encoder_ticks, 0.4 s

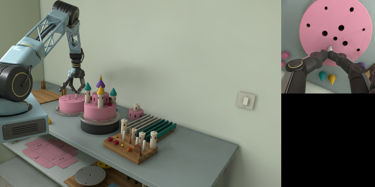R joints -41 54 20 77 -21 52 -75, 556 640 146, 1 0 -100, -77 64 0, 0, tips 0 -12 176, 30 113 166, 0 7 177, -30 115 165. Torso joints 654. Base. Camera -15 -955 658, 56 77 -29, 82 -57 6
1587,2668,2275,2920,1810,2640,1200,0,0,-12,176,30,113,166,0,7,177,-30,115,165,654,0,0,2048

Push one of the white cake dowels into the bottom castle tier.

1583,2693,2269,2919,1802,2617,1205,0,0,-9,175,30,113,166,0,6,176,-30,109,169,654,0,0,2048
